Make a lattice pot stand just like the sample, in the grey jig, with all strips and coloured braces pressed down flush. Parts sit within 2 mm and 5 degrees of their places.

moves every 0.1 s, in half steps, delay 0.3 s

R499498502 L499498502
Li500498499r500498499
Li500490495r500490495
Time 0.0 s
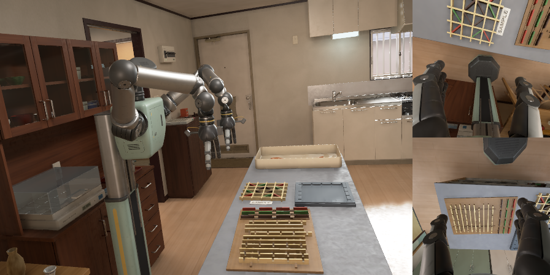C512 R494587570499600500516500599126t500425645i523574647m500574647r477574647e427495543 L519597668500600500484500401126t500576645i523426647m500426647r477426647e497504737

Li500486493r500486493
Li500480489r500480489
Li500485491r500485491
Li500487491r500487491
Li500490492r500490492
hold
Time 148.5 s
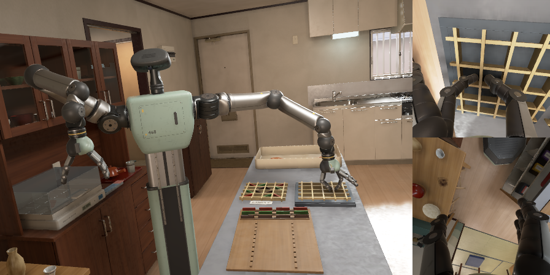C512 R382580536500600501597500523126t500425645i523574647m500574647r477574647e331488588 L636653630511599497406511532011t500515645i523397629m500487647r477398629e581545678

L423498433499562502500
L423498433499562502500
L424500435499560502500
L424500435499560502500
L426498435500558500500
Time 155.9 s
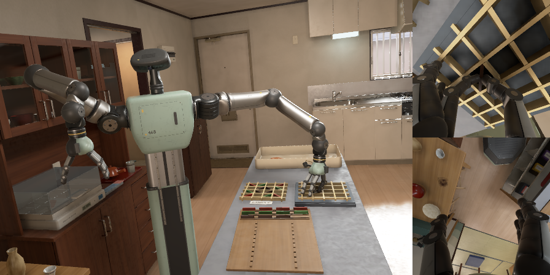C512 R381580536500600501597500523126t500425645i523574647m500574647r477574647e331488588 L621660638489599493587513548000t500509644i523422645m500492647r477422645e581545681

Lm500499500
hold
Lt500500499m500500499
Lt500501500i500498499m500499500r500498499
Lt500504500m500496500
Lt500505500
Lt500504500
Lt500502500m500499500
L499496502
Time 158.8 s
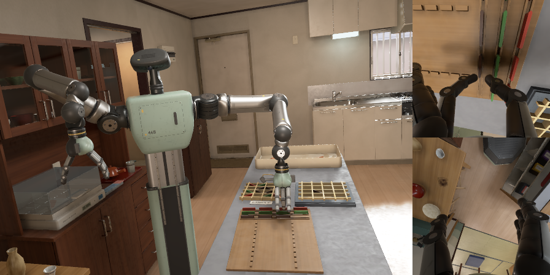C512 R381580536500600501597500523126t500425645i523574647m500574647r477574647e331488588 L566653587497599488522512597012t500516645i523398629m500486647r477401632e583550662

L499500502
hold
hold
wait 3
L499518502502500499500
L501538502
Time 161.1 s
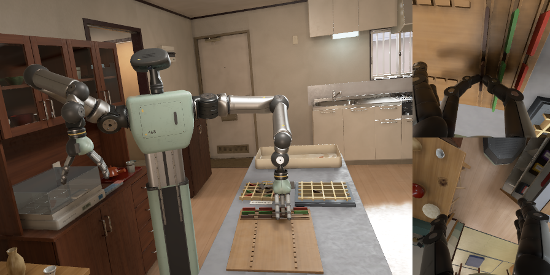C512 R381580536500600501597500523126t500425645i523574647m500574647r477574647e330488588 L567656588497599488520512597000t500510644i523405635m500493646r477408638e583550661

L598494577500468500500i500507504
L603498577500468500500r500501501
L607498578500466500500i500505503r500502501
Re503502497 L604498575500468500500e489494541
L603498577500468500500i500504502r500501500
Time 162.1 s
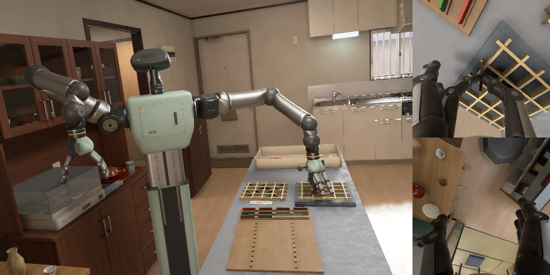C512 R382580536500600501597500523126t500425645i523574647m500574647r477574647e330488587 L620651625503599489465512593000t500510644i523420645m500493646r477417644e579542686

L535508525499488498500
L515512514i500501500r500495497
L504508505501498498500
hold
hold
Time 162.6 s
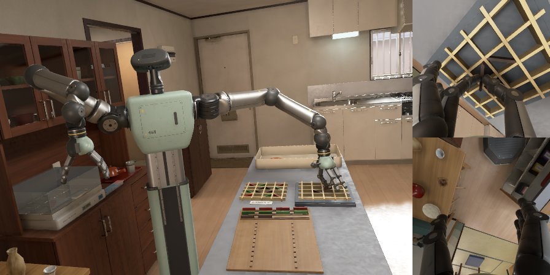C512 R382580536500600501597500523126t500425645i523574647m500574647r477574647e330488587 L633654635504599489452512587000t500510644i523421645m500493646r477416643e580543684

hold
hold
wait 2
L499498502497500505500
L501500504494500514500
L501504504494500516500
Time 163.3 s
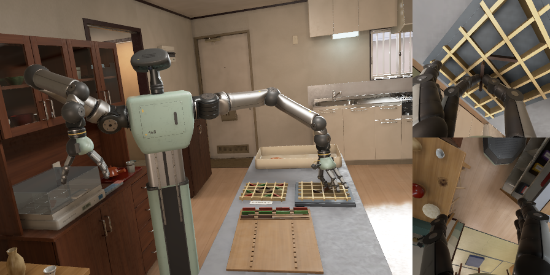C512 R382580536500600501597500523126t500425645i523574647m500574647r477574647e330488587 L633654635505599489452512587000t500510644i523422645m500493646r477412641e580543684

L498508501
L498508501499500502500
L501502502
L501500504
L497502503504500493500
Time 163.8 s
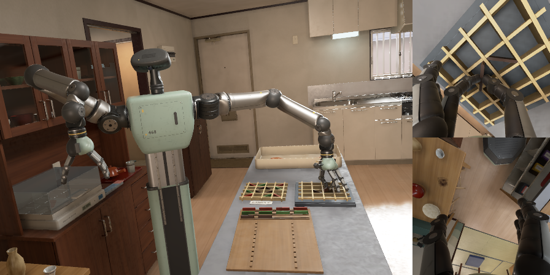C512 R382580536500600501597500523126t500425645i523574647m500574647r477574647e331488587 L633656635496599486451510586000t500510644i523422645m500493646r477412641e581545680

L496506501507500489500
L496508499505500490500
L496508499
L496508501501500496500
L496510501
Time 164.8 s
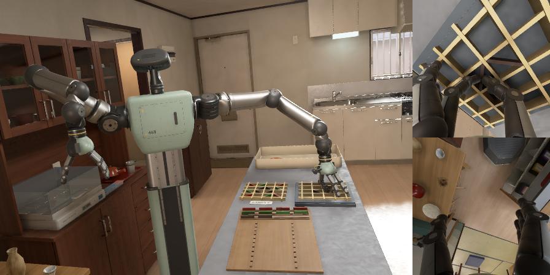C512 R382580536500600501597500523126t500425645i523574647m500574647r477574647e330488587 L633660635504599490451511587000t500510644i523422645m500493646r477412641e581545680

hold
hold
Lt500486493m500522488
L498498501t500496498m500507497
Lt500501500m500499500
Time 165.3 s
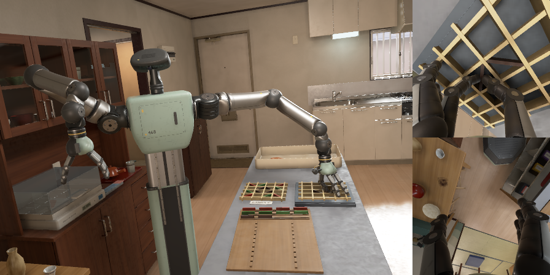C512 R381580536500600501597500523126t500425645i523574647m500574647r477574647e331488587 L633660635504599490451511587000t500510644i523422644m500493646r477412641e581545680

hold
Lt500501500
Lt500501500m500500499
Lt500503500m500498500
Lt500504500m500497500
Lm500497500
Lt500502500
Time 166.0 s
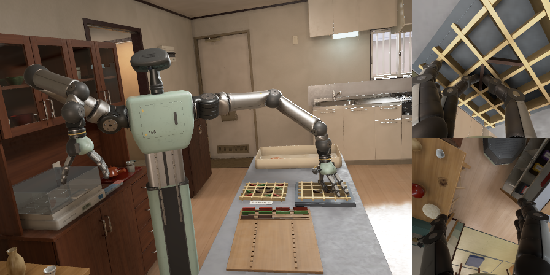C512 R381580536500600501597500523126t500425645i523574647m500574647r477574647e331488587 L633660635504599490451510587004t500512645i523422644m500490647r477412641e581545680

L499496502t500501500m500499500
L499484502
L494470500
L479456492500506500500i500493497m500499500r500496497
L457452482500510500500i500487493r500491493
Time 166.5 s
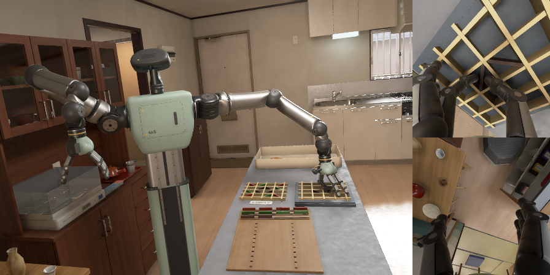C512 R382580536500600501597500523126t500425645i523574647m500574647r477574647e331488587 L633660635504599490451510587010t500515644i523422645m500487647r477412641e581545680

Re501500498 L424466464500516500500i500486492r500492494e490494530
L397486450500524500500i500487491e492502521
L385496443500528500500i500489492r500489491
L382500442500528500500i500492494
L385500443498528501500i500495496r500493494
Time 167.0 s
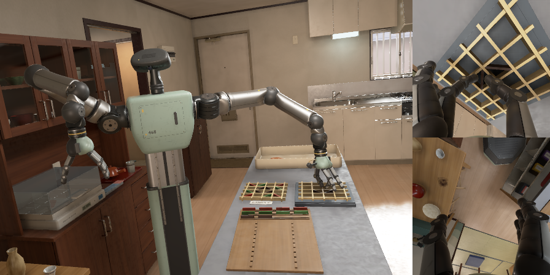C512 R381580536500600501597500523126t500425645i523574647m500574647r477574647e330489587 L621651629503599490460511591011t500515644i523410638m500486647r477408638e578542688

L382498442498528501500i500496497
L383498444500528500500r500497497
L382500442500528500500
L381500440498528501500i500499499r500496496
L385498443498526501500
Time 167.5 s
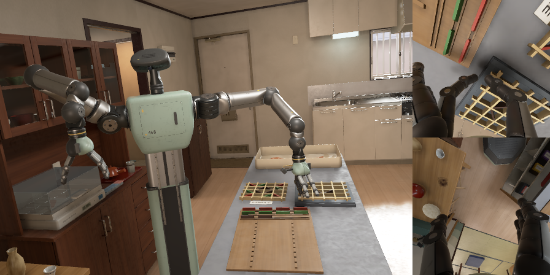C512 R382580536500600501597500523126t500425645i523574647m500574647r477574647e331488587 L589651613501599489486512598011t500515644i523399630m500486647r477400632e580543684

L393498449499524502500r500497498
L402500452501524502500
L419504462500520500500r500497497
L439510470498514501500e501516441
L461516482498508501500r500499499e500508458
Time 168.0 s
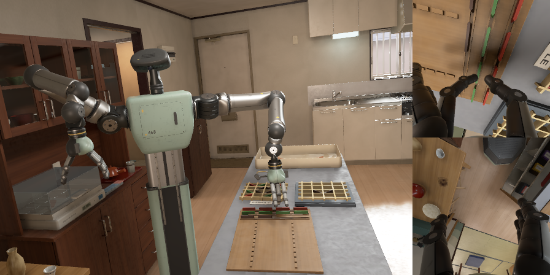C512 R381580536500600501597500523126t500425645i523574647m500574647r477574647e330488587 L558651597498599488511512599011t500515644i523398629m500486647r477399631e583549667

L483516491500504500500
L494512500500502500500
hold
L499498502
hold
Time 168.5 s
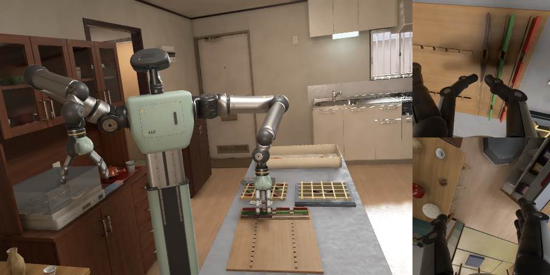C512 R381580536500600501597500523126t500425645i523574647m500574647r477574647e330488587 L546654591497599488521512597011t500515644i523398629m500486647r477397629e583552657

hold
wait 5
L501500502
hold
hold
hold
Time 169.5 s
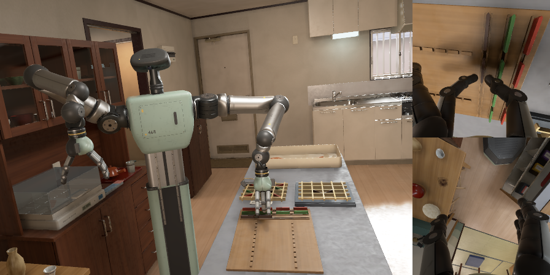C512 R381580536500600501597500523126t500425645i523574647m500574647r477574647e330488587 L546655591497599488521513597011t500515644i523398629m500486647r477397629e583552657

L501518502
L501536502
L501532502
L499518502500500500500t500499500m500502500
L499506502t500496500m500505500
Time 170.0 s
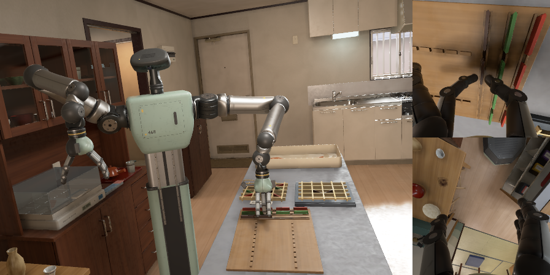C512 R381580536500600501597500523126t500425645i523574647m500574647r477574647e330488587 L547659591497599488521512597011t500515644i523398629m500486647r477397629e583553656

L498502501
Lm500505500
Lt500496501m500505500
Lt500501500m500502499
Lt500493497i500502502m500513494r500503503
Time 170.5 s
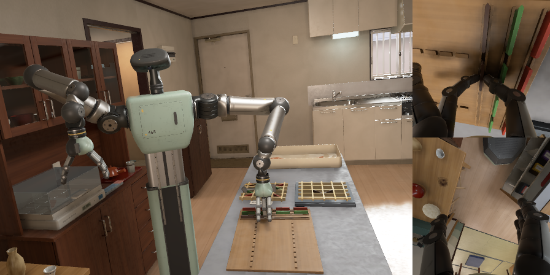C512 R381580536500600501597500523126t500425645i523574647m500574647r477574647e330488587 L547662591497599488521512597004t500512645i523398629m500490647r477397629e583554655

L499496502t500486492i500504503m500524486r500506505
L499486502t500480489i500506505m500529482
L501474504i500506505r500506505
L509460510500498500500i500506505m500528483r500506505
L522450518500494500500t500482491i500507505r500507505
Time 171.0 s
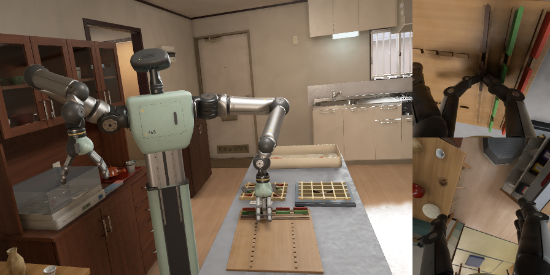C512 R381580536500600501597500523126t500425645i523574647m500574647r477574647e330488587 L547661591497599488521512597000t500511644i523401632m500493646r477402633e583553655

L548462540500486500500i500507504r500507505
L572478560500480500500i500507504
L587492572500478500500i500507504r500506503
L592496575500476500500i500506503
L594498576500474500500i500506503r500504502
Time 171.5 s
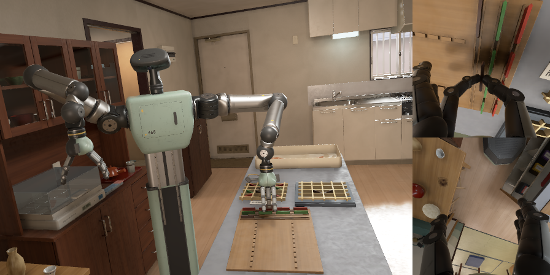C512 R381580536500600501597500523126t500425645i523574647m500574647r477574647e330488587 L557651599498599488511512599000t500510644i523411639m500493646r477410639e583547670

L593498572500474500500i500505503r500506503e480482571
L593498574500474500500e477490563
L592498575500474500500i500503502r500505503e479486548
L594498576499474498500i500504502r500504502e480484544
L594498576499476498500
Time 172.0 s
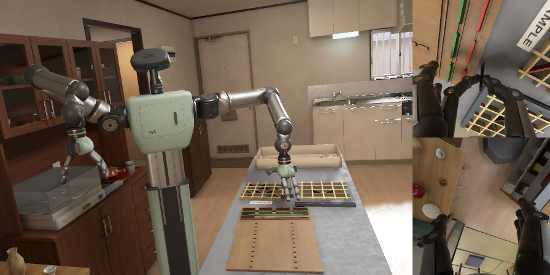C512 R381580536500600501597500523126t500425645i523574647m500574647r477574647e330488587 L583651619500599488488512598000t500510644i523419643m500493646r477418643e577541691

L591498573499476498500
L588498569499476498500
L580498564500478500500
L570498558500480500500
L556500548499484498500e501508498
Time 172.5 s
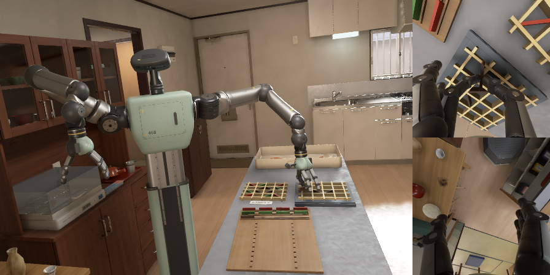C512 R381580536500600501597500523126t500425645i523574647m500574647r477574647e331489587 L609651639504599488465513593000t500510644i523422645m500493646r477422645e573538700

L543504537501488498500e502508499
L526508523501492498500
L512512511500496500500
L504506505
L499500502
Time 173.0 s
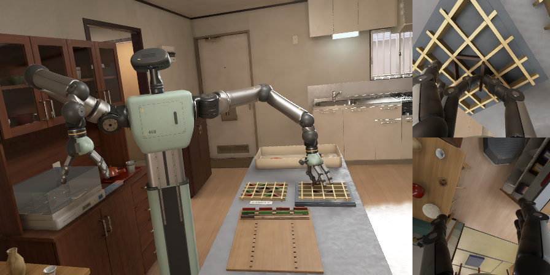C512 R382580536500600501597500523126t500425645i523574647m500574647r477574647e330488587 L624653650506599489452513587000t500510644i523422645m500493646r477422645e573539700

hold
hold
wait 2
L496498499
hold
hold
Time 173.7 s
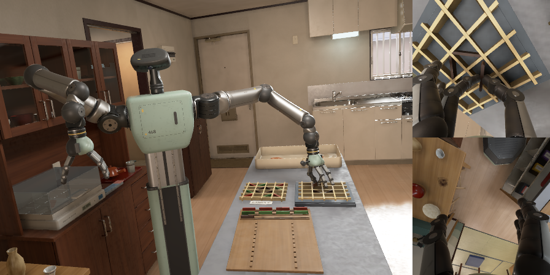C512 R382580536500600501597500523126t500425645i523574647m500574647r477574647e330488587 L625654651505599488452513587000t500510644i523422645m500493646r477422645e573539699

hold
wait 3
L500498500497500505500
L500500500495500512500
L501504502496500514500
L501508502497500509500
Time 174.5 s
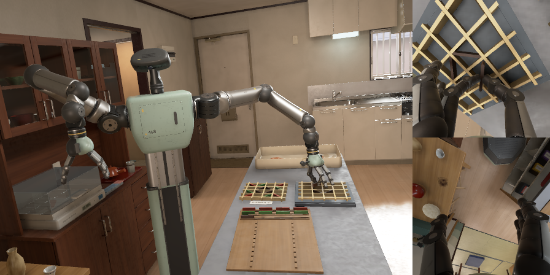C512 R381580536500600501597500523126t500425645i523574647m500574647r477574647e331488587 L625654650504599488452513587000t500510644i523422645m500493646r477422645e574539698

L501508502
L501504504
L499500502501500498500
L496502501504500493500
L496506499505500488500
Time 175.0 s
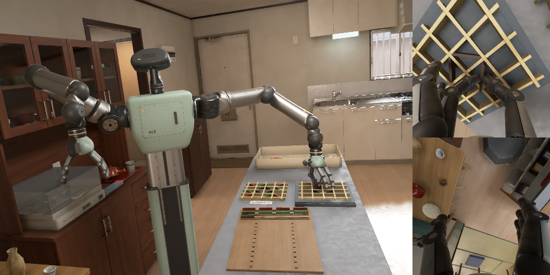C512 R382580536500600501597500523126t500425645i523574647m500574647r477574647e330488587 L625656651497599485451511586000t500510644i523422645m500493646r477422645e575540695

L496508499503500491500
L496508501502500493500
L496508501503500495500
L496508501
L498508501
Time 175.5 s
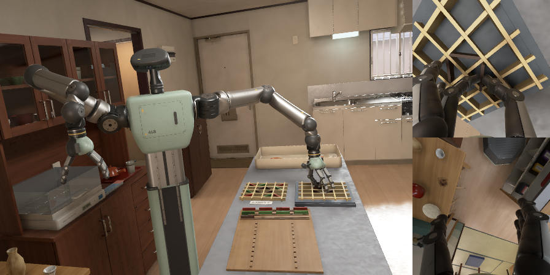C512 R381580536500600501597500523126t500425645i523574647m500574647r477574647e330488587 L625658650504599489452512587000t500510644i523422645m500493646r477422645e575540696

L498508501
L498504501
hold
hold
hold
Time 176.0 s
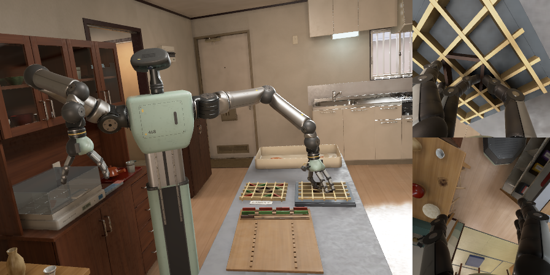C512 R381580536500600501597500523126t500425645i523574647m500574647r477574647e331488587 L625660650505599489452512587000t500510644i523422645m500493646r477422645e575541695

Lt500490496m500515493
L498498501t500499500m500501500r500501500
Lt500501500m500499500r500501500
Lr500499500
Lt500501499m500500499r500499500
Lt500501499m500500499
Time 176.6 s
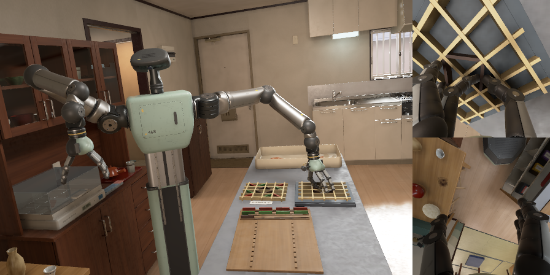C512 R381580536500600501597500523126t500425645i523574647m500574647r477574647e331488587 L625660650505599489452512587003t500511644i523422645m500491647r477422645e575541695

Lt500502499m500499499r500501500
Lt500502500
Lm500499500
Lr500501501
Lt500499500
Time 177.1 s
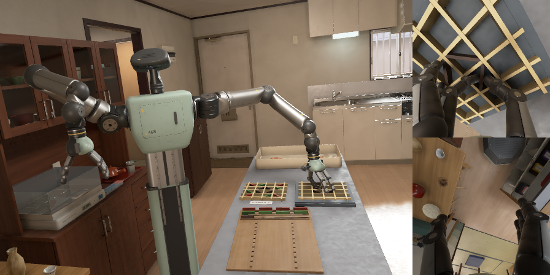C512 R381580536500600501597500523126t500425645i523574647m500574647r477574647e331488587 L625660650505599489452512587006t500514643i523422645m500490646r477421645e576541695

Lr500502501
hold
Lt500499500
hold
hold
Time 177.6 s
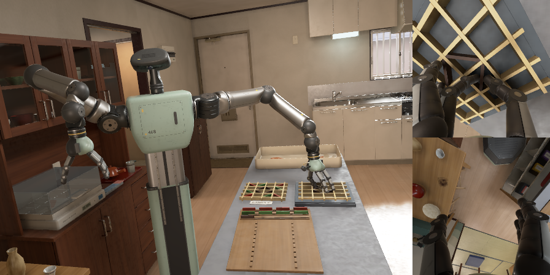C512 R381580536500600501597500523126t500425645i523574647m500574647r477574647e331488587 L625660650505599489452512587006t500513643i523422645m500489646r477421645e575541695

hold
Lr500502501
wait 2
Lt500503500i500495498m500496500r500498499
Lt500504501i500484491m500495501r500490495
Lt500504501i500486492m500495501r500488493
Lt500503501i500485490r500480487
Lt500504501i500488492r500486490
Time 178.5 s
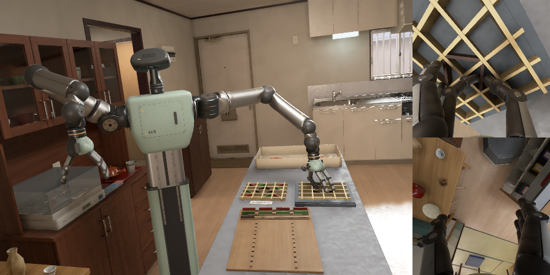C512 R382580536500600501597500523126t500425645i523574647m500574647r477574647e331488587 L625660650505599489452512587010t500514644i523417643m500487646r477419644e576541695

Lm500497500r500489491
Lt500504501i500494495
Lt500504502m500496501r500497497
Lt500504502i500498498
L497490503t500502501m500499501
